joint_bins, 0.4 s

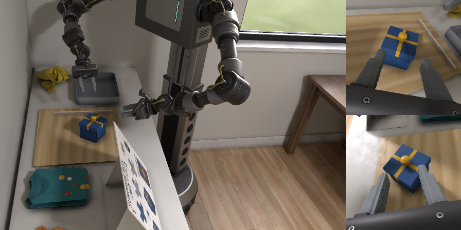R joints 43 49 -78 114 -22 -16 -124, 460 -113 205, 34 73 -60, 91 -43 0, 43. L joints 61 45 -123 112 21 -10 -126, 437 96 192, 39 -81 -44, -90 -43 0, 52. Torso joints 911. Base. Camera 1304 975 1040, -68 -48 -56, -65 75 14

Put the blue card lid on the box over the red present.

128 129 128 129 128 128 128 99 128 128 128 129 128 127 127 121 128 128 128 128
